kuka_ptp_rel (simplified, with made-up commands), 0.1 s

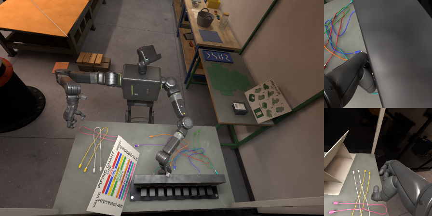R joints 143 93 -111 129 80 -84 73, 367 -367 1170, 17 31 -94, 87 -50 -1, 25, tips 16 19 106, 16 74 108, 6 44 74, -10 40 66, -21 39 60. L joints 70 24 -74 65 51 -87 144, 623 185 896, 35 -39 -85, 8 -90 44, 1, tips 16 -35 105, 18 -57 108, 6 -45 63, -10 -42 56, -22 -42 51. Torso joints 337. Base. Camera 821 5 2057, -56 14 -81, 3 99 15

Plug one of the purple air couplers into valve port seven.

R: GRIP(25.1)
L: PTP_REL {A1 0.12, A2 -0.17, A3 0.04, A4 -0.25, A5 0.02, A6 -0.04, A7 -0.10}
L: GRIP(0.0)
